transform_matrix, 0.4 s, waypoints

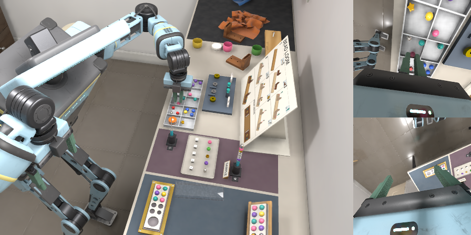R 326 -236 336, 0 0 -100, 0 100 0, 110. L 373 386 37, 0 0 -100, 97 23 1, 12. Base. Camera 790 -550 1031, -28 62 -73, 91 42 0
right matrix: -1.000 0.001 0.000 0.326 0.001 1.000 0.000 -0.236 0.000 0.000 -1.000 0.336; gripper: 0.110
left matrix: -0.232 0.973 0.005 0.373 0.973 0.232 0.004 0.386 0.002 0.006 -1.000 0.037; gripper: 0.012
base: 0.000 0.000 0.000

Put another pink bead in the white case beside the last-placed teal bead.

right matrix: -1.000 0.000 0.000 0.326 0.000 1.000 0.000 -0.236 0.000 0.000 -1.000 0.337
left matrix: -0.233 0.973 0.005 0.375 0.973 0.233 0.003 0.388 0.002 0.005 -1.000 0.036; gripper: 0.020
